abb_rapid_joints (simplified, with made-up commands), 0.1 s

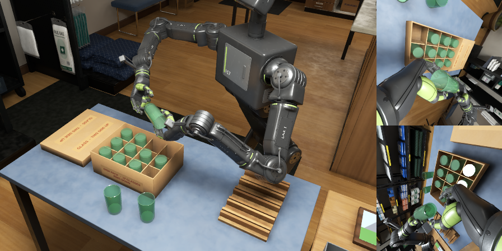R joints 76 67 -87 118 -72 26 -75, 470 -96 267, 2 100 0, 57 -1 -82, 42, tips 15 7 124, 15 86 125, 7 44 74, -10 40 66, -21 39 59. L joints 33 29 -23 115 77 -80 128, 469 29 268, 0 -100 -1, -34 -1 94, 47, tips 15 -15 124, 24 -79 125, 6 -76 125, -10 -43 56, -22 -42 51. Torso joints 464. Base. Camera 906 922 981, -43 -68 -60, -86 51 3
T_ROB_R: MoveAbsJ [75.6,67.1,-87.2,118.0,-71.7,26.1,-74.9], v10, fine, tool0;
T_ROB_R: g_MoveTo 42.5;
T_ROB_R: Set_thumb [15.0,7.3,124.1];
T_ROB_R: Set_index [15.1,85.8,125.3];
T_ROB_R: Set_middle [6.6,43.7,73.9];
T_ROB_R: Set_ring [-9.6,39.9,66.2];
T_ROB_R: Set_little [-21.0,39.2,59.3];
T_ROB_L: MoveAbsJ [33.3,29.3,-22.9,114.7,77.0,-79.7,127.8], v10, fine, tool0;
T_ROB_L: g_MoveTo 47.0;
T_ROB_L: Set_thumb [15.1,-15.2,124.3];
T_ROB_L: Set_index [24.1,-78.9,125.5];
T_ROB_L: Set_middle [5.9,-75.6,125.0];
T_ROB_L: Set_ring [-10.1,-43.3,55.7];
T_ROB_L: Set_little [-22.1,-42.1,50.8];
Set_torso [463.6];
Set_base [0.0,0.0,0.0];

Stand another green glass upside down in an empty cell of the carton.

T_ROB_R: MoveAbsJ [76.0,66.5,-87.6,118.1,-72.6,25.9,-73.6], v30, fine, tool0;
T_ROB_R: g_MoveTo 42.4;
T_ROB_R: Set_thumb [14.9,7.6,124.1];
T_ROB_R: Set_index [14.6,85.7,125.2];
T_ROB_R: Set_middle [6.7,44.0,73.1];
T_ROB_R: Set_ring [-9.7,40.0,65.5];
T_ROB_R: Set_little [-20.7,39.2,59.5];
T_ROB_L: MoveAbsJ [33.2,29.3,-22.8,114.7,77.1,-79.6,127.7], v10, fine, tool0;
T_ROB_L: g_MoveTo 32.2;
T_ROB_L: Set_thumb [16.9,-40.5,119.3];
T_ROB_L: Set_index [22.6,-64.0,123.2];
T_ROB_L: Set_middle [5.4,-62.8,121.5];
T_ROB_L: Set_ring [-10.4,-42.7,56.0];
T_ROB_L: Set_little [-21.7,-42.1,50.7];
Set_base [0.0,-0.2,0.0];
